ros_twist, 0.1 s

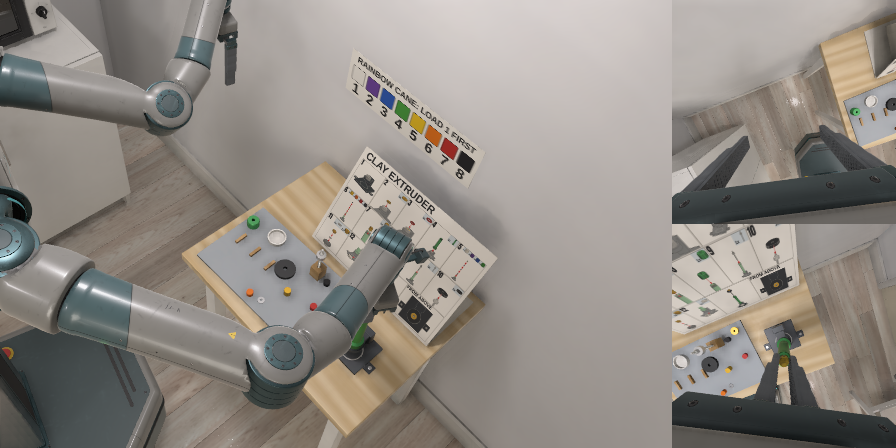R 678 -425 202, 0 0 -100, -31 -95 0, 17. L 675 308 310, 0 0 -100, 0 -100 0, 128. Base. Camera 146 -857 1434, 39 44 -81, 85 -51 13

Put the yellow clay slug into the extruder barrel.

right_twist: {linear: {x: 0.002, y: 0.001, z: 0.004}, angular: {x: 0.00, y: 0.00, z: 0.00}}
right_gripper: {position: 0.032}
left_twist: {linear: {x: 0.000, y: 0.000, z: 0.000}, angular: {x: 0.00, y: 0.00, z: 0.00}}
left_gripper: {position: 0.128}
cmd_vel: {linear: {x: 0.000, y: 0.000}, angular: {z: 0.00}}
